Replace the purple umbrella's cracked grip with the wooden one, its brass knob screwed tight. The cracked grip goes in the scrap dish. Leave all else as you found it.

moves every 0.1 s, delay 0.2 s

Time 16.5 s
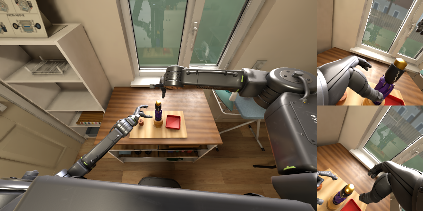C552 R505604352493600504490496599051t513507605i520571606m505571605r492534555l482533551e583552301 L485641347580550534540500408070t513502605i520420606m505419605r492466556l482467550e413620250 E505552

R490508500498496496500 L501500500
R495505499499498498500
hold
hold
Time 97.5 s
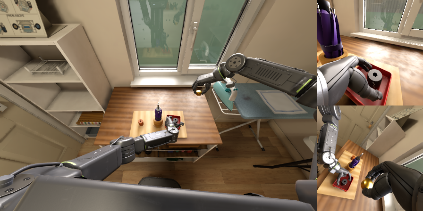C552 R555604353499600500406499534022t512521604i520555605m505556605r492536547l482535542e610550281 L530680352554571544564499423063t512499604i520423606m505423605r492466554l482467547e463615281 E505552

Rt500514497m500492497 L491486492r500500501l501500501
L485478487l501500501
L479471481l500500501
L472467472l500500502e449506495
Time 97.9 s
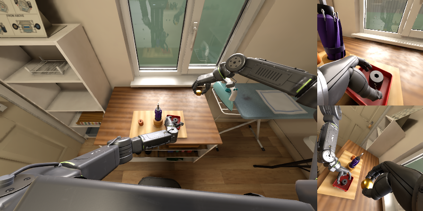C552 R555604353499600500406499534022t512521604i520555605m505556605r492536547l482535542e610550281 L528678350554571544564499423062t512498604i520423606m505423605r492466555l482467548e460616281 E505552

L466465464500502500500e444507486
L461469457500503500500e443511471
Rt502515496i498492498 L457473455500504499500e444513458
L450478460501504499500e442506459
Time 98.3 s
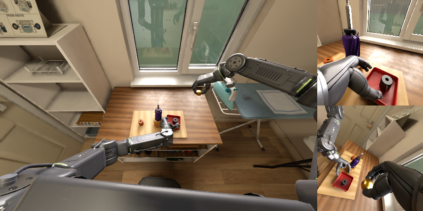C552 R555604353499600500406499534022t511521605i520555605m505556605r492536547l482535542e610550281 L519667341555572544564499423062t512498604i520423606m505423605r492466556l482467550e444619279 E505552

L444483468501505500500e438495469
L438490483502506500500e435482481
L435498496501506500500e437474489
L434505509501506500500e443470494
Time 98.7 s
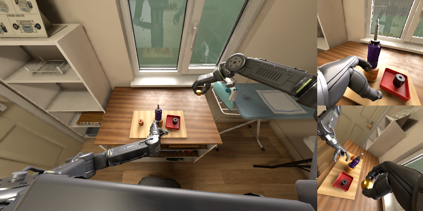C552 R555604353499600500406499534022t512521604i520555605m505556605r492536547l482535542e610551282 L503660329557571541559499420062t512498604i519423606m505423605r492466556l482467550e425621267 E505552

L435511517501505500500e452470496
L438515523501504500500e462473498
L441517526500503500500e471476500
L447517526500502500500e479481501
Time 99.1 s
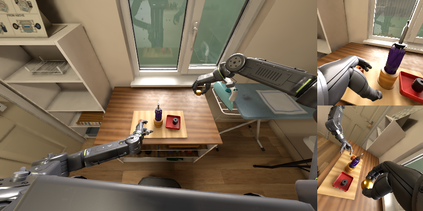C552 R555604353499600500406499534022t512521604i520555605m505556605r492536547l482535542e611551281 L482662332560571538554500416062t512498604i519423606m505423605r492466556l482467550e405612264 E505552

L454516523500502500500e486486502
L463513518
L470510514500501500500
L478507510
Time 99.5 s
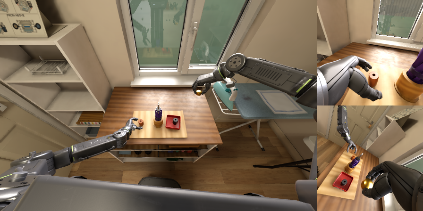C552 R555604353499600500406499534022t512521604i520555605m505556605r492536547l482535542e611550281 L464668341561571536551500414062t512498604i519423606m505423605r492466556l482467550e397605264 E505552

L485504507
L492502504
hold
hold
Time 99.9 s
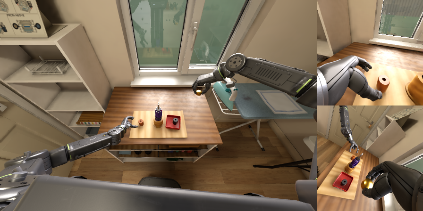C552 R555604353499600500406500534022t512521604i520555605m505556605r492536547l482535542e611550281 L457670344561571535551499414062t512498604i519423606m505423605r492466556l482467550e395603264 E505552

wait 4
L501499499
hold
hold
hold
L506507503t500497500i500501500m500503500
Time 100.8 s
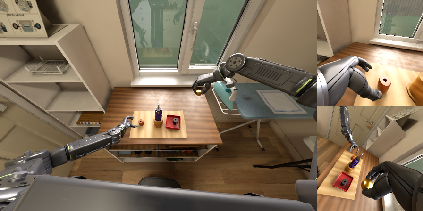C552 R555604353499600500406500534022t512521604i520555605m505556605r492536547l482535542e611550281 L457671345561571536551500414062t512498604i519423606m505423605r492466556l482467550e395603264 E505552

L513514507501501500500t500495500i500503500m500505500
L519521510t500495500m500505500
L521523511t500495500i500503500m500505500
L519521509t500495500i500503500m500505500
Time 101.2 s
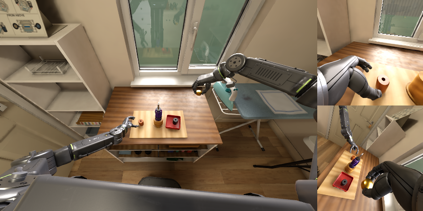C552 R555604353500600500406500534022t512521604i520555605m505556605r492536547l482535542e611550281 L459673346561570536550500414056t512495604i519425606m505427605r492466556l482467550e397605265 E505552

L514516507t500495500i500503500m500505500e520511509
L508510504t500495500i500503500m500505500
L504505502t500496500i500504500m500505500
Lt500496500m500505500
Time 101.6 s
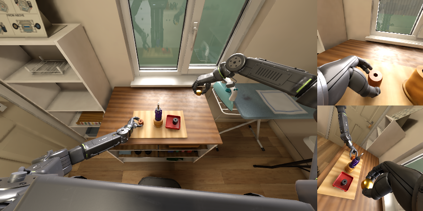C552 R555604353499600500406499534022t512521604i520555605m505556605r492536547l482535542e610550281 L465680349561570535550500413046t513489604i519429606m505433605r492466556l482467550e405611267 E505552

Lt500496500i500504500m500505500
Lt500496500i501505500m500505500
Lt500501500m500502500
Li500506500m500499500
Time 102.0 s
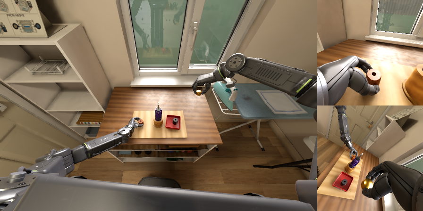C552 R555604353499600500406499534022t512521604i520555605m505556605r492536547l482535542e611550281 L466681350561570536550500413036t513485605i520434606m505439605r492466556l482467550e407612268 E505552

Li500506500m500499500
Li500506500
hold
L500498499t501491499i499504499m500504499r500500499l500500499
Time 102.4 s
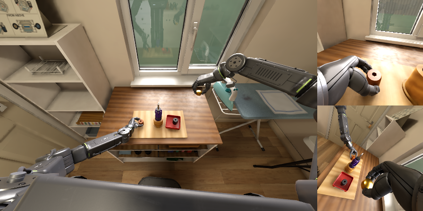C552 R555604353499600500406499534022t512521604i520555605m505556605r492536547l482535542e611550281 L466681350561571536550500413035t512487605i520440606m505438605r492466556l482467550e407612268 E505552

L500496499t501483497i499507498m500507498r500500497l500500498
L500492499t502478495i499510497m500509497l501500498
L500488499l501500498
L500483499i498512497m500509497r500500498l501499498
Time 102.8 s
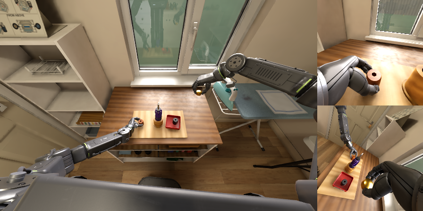C552 R555604353499600500406499534022t512521604i520555605m505556605r492536547l482535542e611550281 L466680350561571536550500413032t512485604i520440606m505440605r492466554l482467549e407611268 E505552

L500480498r500500498
L499481498r500500498l500500498
L500485499
L500490499r500500498l500500498
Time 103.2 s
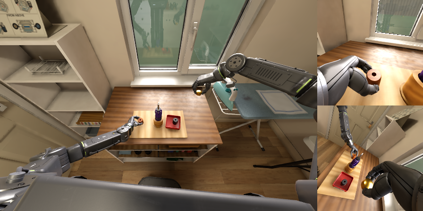C552 R555604353499600500406499534022t512521604i520555605m505556605r492536547l482535542e611550281 L466675350561571536550500413031t512484604i520441606m505441605r492466551l483466546e404609268 E505552

hold
L500498499
Lr500499498l500499499
hold
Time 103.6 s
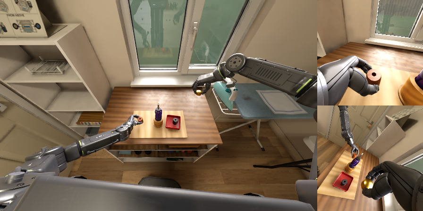C552 R555604353499600500406499534022t512521604i520555605m505556605r492536547l482535542e611550281 L466672350561571536550500413031t512484604i520441606m505441605r492466549l482466544e402607268 E505552

hold
L503488500500501500500
L507476500500502501500e493488510
L512460501500503501500i499512497r499499499l500499499e488481514
L515450501500504501500e487477516
L518443501499505500500e487476517
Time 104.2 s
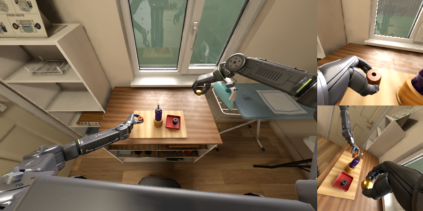C552 R555604353499600500406500534022t512521604i520555605m505556605r492536547l482535542e611550281 L467668350561571535549500413031t512484604i520441606m505441605r492466548l482465544e401606269 E505552

L519440500499505500500e489476517
L519440500500505501500e491477517
L518439501500505501500e494477518
L519440501500506501500e496477519
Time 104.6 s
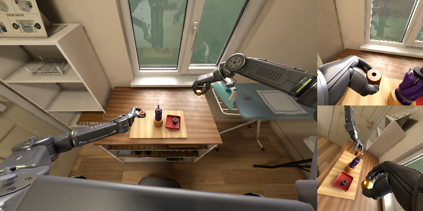C552 R555604353499600500406500534022t512521604i520555605m505556605r492536547l482535542e611550281 L473649351562572531545500411031t512484604i520441606m506441605r491465547l482465543e397598275 E505552

L519440501500506500500
L524443501500506500500
L529447502500506500500
L535459503499505501500
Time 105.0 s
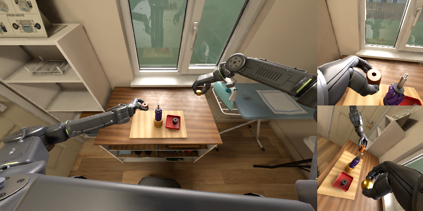C552 R555604353499600500406500534022t512521604i520555605m505556605r492536547l482535542e611550281 L480629351563572527539501408031t512484604i520441606m506441605r491465547l482465543e395591281 E505552

L537472504500504501500e525497528
L535485503500503500500
Ri500492498m500493497 L530494503500502500500
L522499502
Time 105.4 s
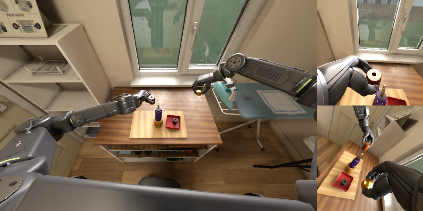C552 R555604353499600500406500534022t512521604i520555605m505556605r492536547l482535542e611550281 L491616352564573524534500406031t512484604i520441606m506441605r491465547l482465543e400588289 E505552

L515500501500501500500
L508500500
Lt503480496r500499500
hold
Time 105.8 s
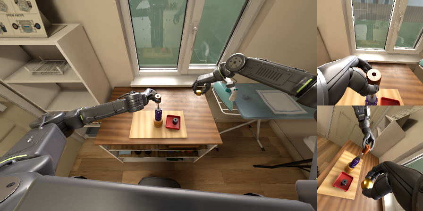C552 R555604352499600500406499534022t512521604i521555605m505556605r492536547l482535542e610550281 L499616353564573522532500405031t512484604i520441606m506441605r491465547l482465543e407589294 E505552

hold
hold
hold
hold
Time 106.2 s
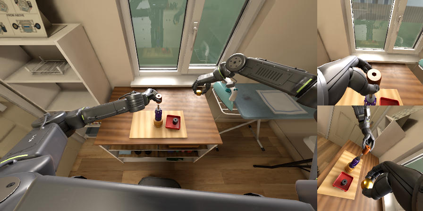C552 R555604353499600500406499534022t512521604i521555605m505556605r492536547l482535542e611550281 L499616353565573522532500405031t513484605i520441606m506441605r491464547l482464543e408590294 E505552

hold
hold
hold
L498499499
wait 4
L499500498499501500500
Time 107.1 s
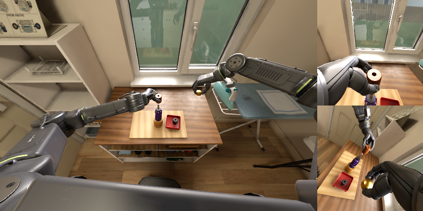C552 R555604353499600500406499534022t512521604i521555605m505556605r492536547l482535542e611550281 L499616353565573522532500405031t513484605i520441606m506441605r491464547l482464543e407590294 E505552

Rt503515496 L499500497498502500500
L498502497497502499500
L499503497
L499505498
L500506498
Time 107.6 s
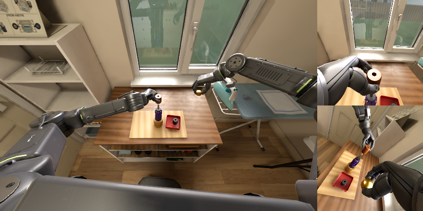C552 R555604353499600500406499534022t513521604i521555606m505556605r492536547l482535542e611550281 L499616352565573519530498405031t513484605i520441606m506441605r491464547l482464543e407589293 E505552

L500507499
L500507499
L499507499
L499507498
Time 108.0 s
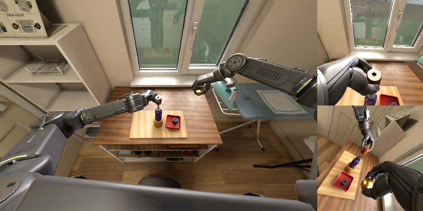C552 R555604353499600500406499534022t513521604i521555606m505556605r492536547l482535542e611550281 L499619352566573519530497405031t513484605i520441606m506441605r491464547l482464543e407590293 E505552

L499507498
L499507499
L500506499
L500506499
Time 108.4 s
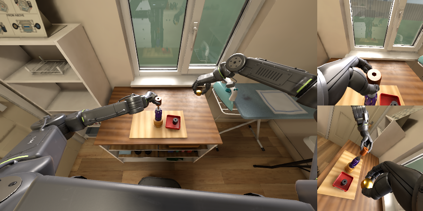C552 R555604353499600500406499534022t513521604i521555606m505556605r492536547l482535542e611550281 L499621352566573519530497405031t513484605i520441606m506441605r491464547l482464543e407591292 E505552

Rt500515496i498492497m500493498 L500507499
L499507499
L499507499
L499506498
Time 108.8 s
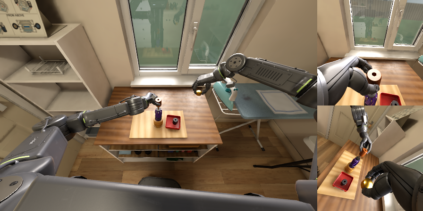C552 R555604353499600500406499534022t513521604i521555605m505556605r492536547l482535542e611550281 L499624352566573519530497405031t513484605i520441606m506441605r491464547l482464543e407592292 E505552

L499506498
L500507499
L500507499
L500507499
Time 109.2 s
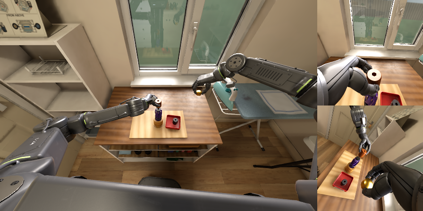C552 R555604353499600500406499534022t512521604i521555605m505556605r492536547l482535542e611550281 L499626352566573519530497405031t513484605i520441606m506441605r491464547l482464543e407594291 E505552

L499507499e501499501
L499507499
L499506499
L499506499
